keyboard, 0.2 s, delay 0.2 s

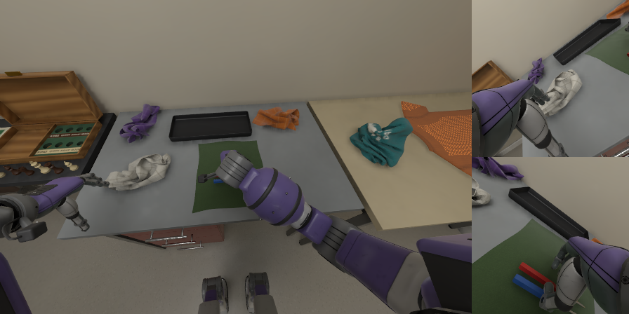R -30 513 292, 0 100 0, -11 0 99, 16, tips 17 25 107, 17 69 108, 6 44 74, -10 40 66. L -379 416 140, 0 100 0, 9 0 -100, 96, tips 15 12 123, 21 -106 124, 4 -106 125, -13 -107 122. Base. Head -5 55. Camera 1341, 0 82 57, 100 0 0

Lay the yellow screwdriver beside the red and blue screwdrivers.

R> d5 r8 s1 q6
